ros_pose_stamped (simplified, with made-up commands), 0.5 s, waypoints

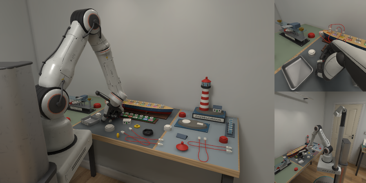R 547 -59 -1, 5 49 -87, 100 -9 1, 6, tips 25 47 155, 25 86 157, 9 62 105, -14 57 94, -30 56 85. Base. Camera -574 -410 534, 95 11 -29, 11 -99 -2
pose: {position: {x: 0.5467, y: -0.0588, z: -0.0014}, orientation: {x: -0.715, y: -0.651, z: -0.192, w: 0.169}}
gripper: {position: 0.0057}
thumb: {thumb_x: 0.0248, thumb_y: 0.0469, thumb_z: 0.1546}
index: {index_x: 0.0250, index_y: 0.0864, index_z: 0.1568}
middle: {middle_x: 0.0090, middle_y: 0.0615, middle_z: 0.1054}
ring: {ring_x: -0.0139, ring_y: 0.0573, ring_z: 0.0941}
little: {little_x: -0.0303, little_y: 0.0557, little_z: 0.0846}
base: {forward: 0.0000, left: 0.0000, turn_left: 0.000}

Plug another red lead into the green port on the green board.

pose: {position: {x: 0.5472, y: -0.0627, z: 0.0001}, orientation: {x: -0.715, y: -0.650, z: -0.193, w: 0.168}}
gripper: {position: 0.0059}
thumb: {thumb_x: 0.0238, thumb_y: 0.0468, thumb_z: 0.1555}
index: {index_x: 0.0250, index_y: 0.0854, index_z: 0.1568}
middle: {middle_x: 0.0088, middle_y: 0.0621, middle_z: 0.1060}
little: {little_x: -0.0300, little_y: 0.0560, little_z: 0.0837}
base: {forward: -0.0002, left: -0.0005, turn_left: 0.000}
